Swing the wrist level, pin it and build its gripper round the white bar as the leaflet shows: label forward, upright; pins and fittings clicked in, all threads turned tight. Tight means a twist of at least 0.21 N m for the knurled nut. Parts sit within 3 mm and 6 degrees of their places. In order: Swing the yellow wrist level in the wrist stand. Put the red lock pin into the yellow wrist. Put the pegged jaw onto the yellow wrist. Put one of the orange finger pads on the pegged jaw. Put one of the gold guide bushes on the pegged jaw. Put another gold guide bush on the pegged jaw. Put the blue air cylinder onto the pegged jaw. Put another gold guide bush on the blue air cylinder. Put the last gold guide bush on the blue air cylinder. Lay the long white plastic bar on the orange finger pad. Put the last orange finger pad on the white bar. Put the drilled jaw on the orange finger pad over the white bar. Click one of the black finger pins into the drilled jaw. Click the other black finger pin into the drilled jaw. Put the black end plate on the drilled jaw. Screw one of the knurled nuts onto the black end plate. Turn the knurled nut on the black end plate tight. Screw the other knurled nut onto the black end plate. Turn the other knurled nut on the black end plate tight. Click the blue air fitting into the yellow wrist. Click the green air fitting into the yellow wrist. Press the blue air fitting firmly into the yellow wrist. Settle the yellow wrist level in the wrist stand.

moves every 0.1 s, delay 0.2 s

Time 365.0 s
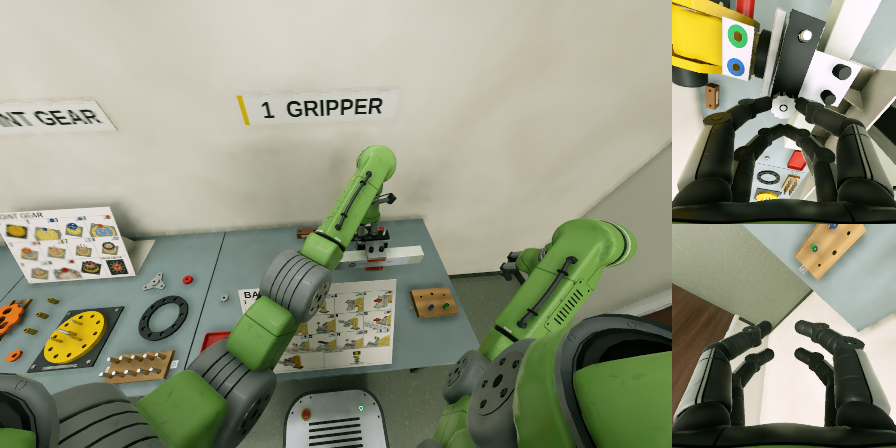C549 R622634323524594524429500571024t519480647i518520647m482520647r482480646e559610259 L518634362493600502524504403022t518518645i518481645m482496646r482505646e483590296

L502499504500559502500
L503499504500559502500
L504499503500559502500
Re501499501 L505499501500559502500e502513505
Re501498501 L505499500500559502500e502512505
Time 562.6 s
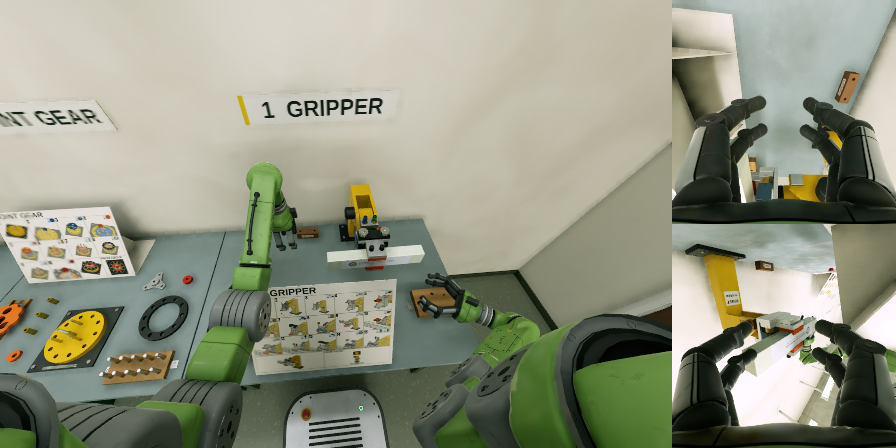C549 R574672332414507550450500414069t518457647i518542647m482542647r482457647e570634262 L461647366506600504487497599040t518528647i518472647m482472647r482528646e453615292

done
